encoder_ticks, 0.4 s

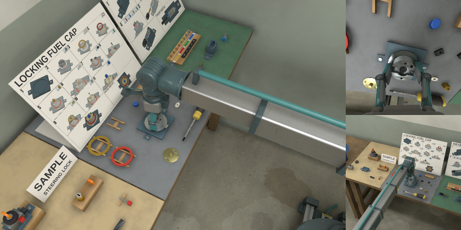R joints 28 90 201 178 0 -90 164, 792 -393 31, 0 -1 -100, -21 -98 1, 53. Torso joints 589. Base. Camera 748 157 828, -2 -58 -81, -100 2 1
2364,3075,201,178,2043,1024,3918,53,589,0,0,2048

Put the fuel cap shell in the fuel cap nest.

2364,3074,200,178,2043,1027,3919,63,589,0,0,2048
